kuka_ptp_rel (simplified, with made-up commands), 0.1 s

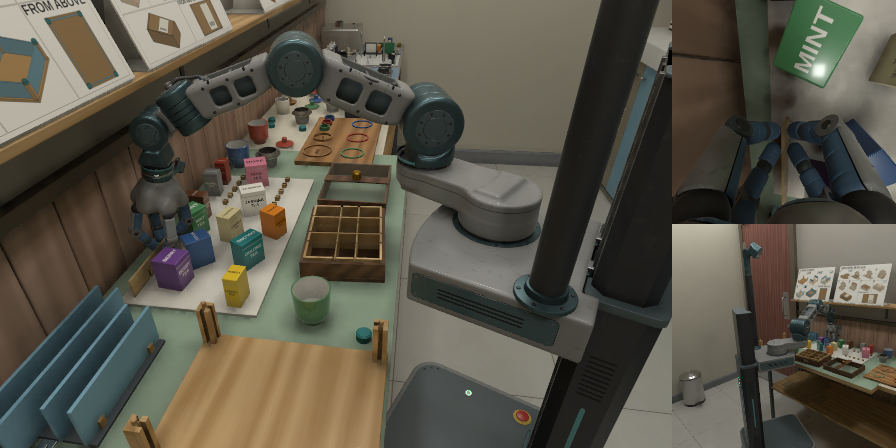R joints 11 -47 58 61 3 52 -126, 679 283 51, 16 7 -99, -92 36 -12, 20, tips 0 -19 157, 19 0 157, 0 20 157, -19 0 157. Torso joints 593. Base. Camera -85 760 600, 47 -70 -54, -84 -54 -2

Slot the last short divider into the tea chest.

PTP_REL {A1 0.70, A2 -0.84, A3 0.54, A4 -0.70, A5 0.02, A6 0.17, A7 0.12}
GRIP(11.2)
SET_torso({t1 -1.0})
